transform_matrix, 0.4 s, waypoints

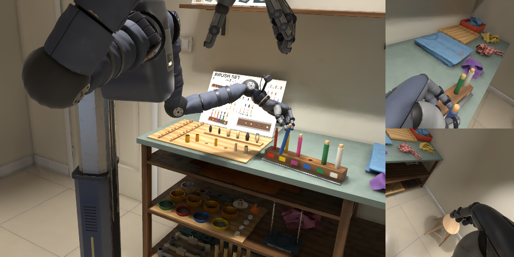R 316 -469 582, 0 0 -100, 100 0 0, 96, tips 15 -12 123, 21 106 124, 4 106 125, -13 107 122, -28 104 102. L 550 321 183, 30 -69 -66, -88 -46 8, 3, tips 16 -35 124, 16 -61 126, 7 -44 67, -10 -42 59, -21 -41 54. Base. Camera 282 -1073 643, -7 94 -33, 100 9 3
right matrix: 0.001 1.000 0.000 0.316 1.000 -0.001 0.003 -0.469 0.003 0.000 -1.000 0.582; gripper: 0.096; thumb: 0.015 -0.012 0.123; index: 0.021 0.106 0.124; middle: 0.004 0.106 0.125; ring: -0.013 0.107 0.122; little: -0.028 0.104 0.102
left matrix: 0.361 -0.884 0.296 0.550 -0.564 -0.460 -0.686 0.321 0.743 0.081 -0.664 0.183; gripper: 0.003; thumb: 0.016 -0.035 0.124; index: 0.016 -0.061 0.126; middle: 0.007 -0.044 0.067; ring: -0.010 -0.042 0.059; little: -0.021 -0.041 0.054
base: 0.000 0.000 0.000

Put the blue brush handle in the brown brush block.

right matrix: 0.001 1.000 -0.001 0.315 1.000 -0.001 0.002 -0.469 0.002 -0.001 -1.000 0.582
left matrix: 0.223 -0.916 0.334 0.653 -0.470 -0.401 -0.786 0.329 0.854 0.018 -0.520 0.184; gripper: 0.000; thumb: 0.017 -0.042 0.122; index: 0.016 -0.054 0.124; ring: -0.010 -0.041 0.060; little: -0.021 -0.040 0.054
